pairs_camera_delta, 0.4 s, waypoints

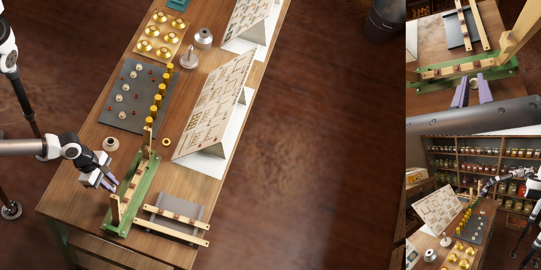R -288 163 1588, 44 59 67, -33 80 -49, 18. Base. Camera 2404, 12 -48 -87

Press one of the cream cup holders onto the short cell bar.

position x=+31 y=+27 z=-2 rotation rx=-0.1 ry=+0.0 rz=+0.0 grip=-9 | base forward=+0 left=+0 turn_left=+0.0
